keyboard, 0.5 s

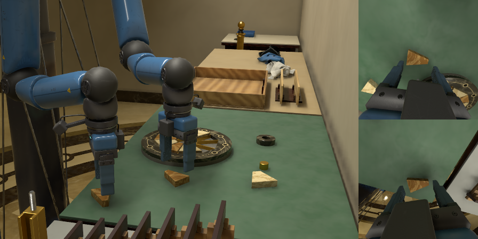R -164 438 889, 0 100 1, 31 1 -95, 75. L -1 437 1004, 0 100 0, -67 0 74, 75. Base. Camera 487, 0 31 95, 100 -1 0

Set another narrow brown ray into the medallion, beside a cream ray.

L> a1 f1 s6
